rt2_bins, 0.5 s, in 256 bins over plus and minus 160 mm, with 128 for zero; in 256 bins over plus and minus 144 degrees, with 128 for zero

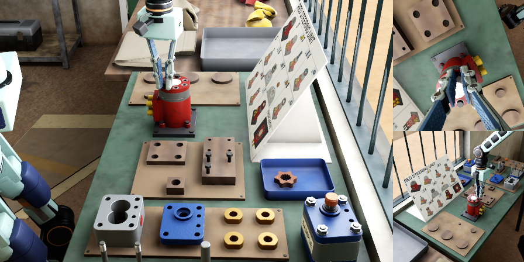R 457 25 968, 0 1 -100, -89 45 0, 12. Base. Camera 314 -1095 1527, 16 83 -53, 98 -21 -2

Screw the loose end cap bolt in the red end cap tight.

0 128 128 128 128 128 127 205 128 128 128
